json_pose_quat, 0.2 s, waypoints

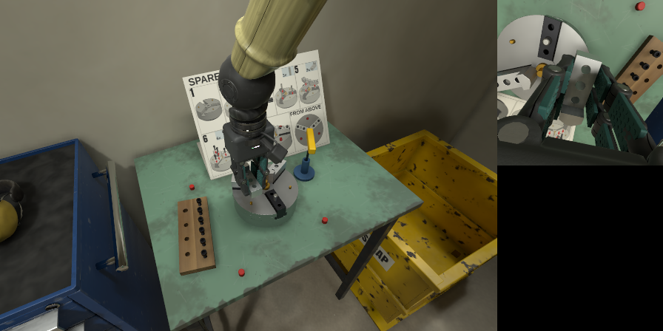R 617 -127 166, 2 0 -100, 9 100 0, 26. Camera 297 52 582, 61 -34 -71, -52 -85 -4
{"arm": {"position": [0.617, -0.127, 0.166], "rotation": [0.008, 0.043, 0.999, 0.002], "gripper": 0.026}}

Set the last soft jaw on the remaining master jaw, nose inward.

{"arm": {"position": [0.597, -0.165, 0.163], "rotation": [0.005, 0.051, 0.999, -0.001], "gripper": 0.000}}
